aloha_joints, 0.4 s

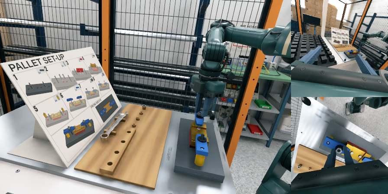R joints 37 95 -49 138 -96 78 -136, 277 -348 102, 1 0 -100, -1 100 0, 24. L joints 18 35 22 103 -66 89 -47, 439 278 287, 31 -95 -7, -95 -31 3, 110. Torso joints 476. Base. Camera 751 78 376, -46 -81 -37, -88 46 8
[0.309, 0.602, 0.387, 1.802, -1.147, 1.551, -0.829, 1.00, 0.642, 1.667, -0.855, 2.401, -1.680, 1.368, -2.374, 0.22, 0.476, 0.000, 0.000, 0.000]

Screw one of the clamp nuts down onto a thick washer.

[0.309, 0.602, 0.388, 1.801, -1.147, 1.552, -0.830, 1.00, 0.639, 1.660, -0.851, 2.399, -1.683, 1.376, -2.444, 0.10, 0.476, 0.000, 0.000, 0.000]
